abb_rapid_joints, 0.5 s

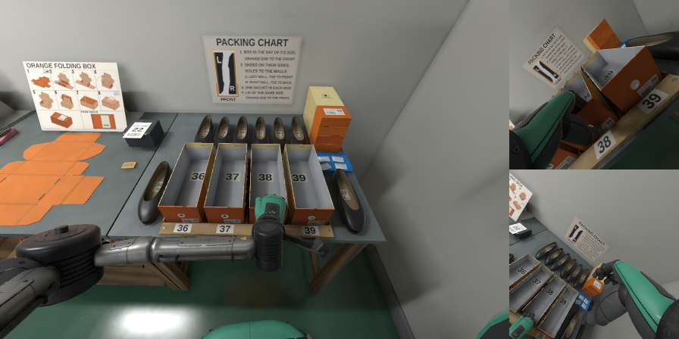R joints 134 29 -73 73 -93 108 -137, 479 -132 614, 0 0 -100, 100 0 0, 75, tips 15 4 125, 21 92 126, 4 96 125, -12 93 122, -28 94 107. L joints 55 18 -92 111 -3 -84 79, 405 -87 45, 28 -1 -96, -93 26 -27, 3, tips 16 -36 124, 21 -55 126, 4 -53 125, -12 -51 122, -27 -52 109. Torso joints 283. Base. Head -5 41. Camera 121 -7 539, 70 -6 -71, -8 -100 1
T_ROB_R: MoveAbsJ [134.2,29.4,-72.9,72.9,-93.4,108.1,-136.7], vmax, fine, tool0;
T_ROB_R: g_MoveTo 74.7;
T_ROB_R: Set_thumb [15.1,4.3,125.2];
T_ROB_R: Set_index [21.0,92.4,126.1];
T_ROB_R: Set_middle [4.2,95.7,125.3];
T_ROB_R: Set_ring [-12.4,92.6,121.7];
T_ROB_R: Set_little [-27.5,93.5,107.4];
T_ROB_L: MoveAbsJ [54.8,18.3,-91.5,111.3,-3.2,-83.8,79.4], vmax, fine, tool0;
T_ROB_L: g_MoveTo 3.0;
T_ROB_L: Set_thumb [15.5,-35.8,124.2];
T_ROB_L: Set_index [20.9,-54.5,125.8];
T_ROB_L: Set_middle [3.9,-53.1,124.9];
T_ROB_L: Set_ring [-12.4,-50.8,121.8];
T_ROB_L: Set_little [-27.2,-52.1,109.4];
Set_torso [283.0];
Set_base [0.0,0.0,0.0];
Set_head [-4.6,40.7];

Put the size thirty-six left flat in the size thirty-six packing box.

T_ROB_R: MoveAbsJ [134.1,29.4,-73.0,73.0,-93.4,108.0,-136.6], vmax, fine, tool0;
T_ROB_R: g_MoveTo 56.0;
T_ROB_R: Set_thumb [15.2,7.6,124.6];
T_ROB_R: Set_index [21.0,88.4,125.7];
T_ROB_R: Set_middle [4.3,89.6,125.3];
T_ROB_R: Set_ring [-12.5,90.6,121.7];
T_ROB_R: Set_little [-27.2,92.6,107.7];
T_ROB_L: MoveAbsJ [59.9,19.2,-85.6,119.2,5.2,-90.4,73.1], vmax, fine, tool0;
T_ROB_L: g_MoveTo 58.9;
T_ROB_L: Set_thumb [15.5,-6.3,124.3];
T_ROB_L: Set_index [20.9,-85.7,125.5];
T_ROB_L: Set_middle [3.9,-82.8,125.9];
T_ROB_L: Set_ring [-12.5,-85.6,122.1];
T_ROB_L: Set_little [-28.5,-85.9,109.6];
Set_torso [283.9];
